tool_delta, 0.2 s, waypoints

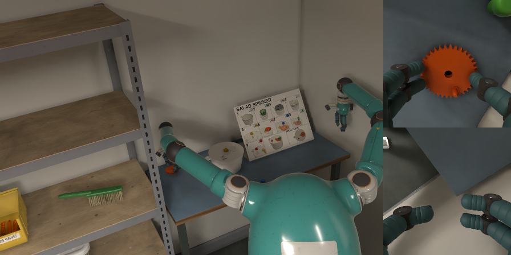R 643 1000 1660, 0 100 0, 15 0 99, 28, tips 0 -23 130, 12 23 131, -12 22 130. L -236 1145 1670, -1 100 -1, -62 0 78, 53, tips 0 36 146, 12 -35 147, -12 -34 147. Base. Camera 1170, -5 48 88, 99 11 0

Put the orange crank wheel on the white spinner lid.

R500500500500500501501t500500500i500499500m500499500 L497497479499499501485t500487497i500510498m500509498 B500501499
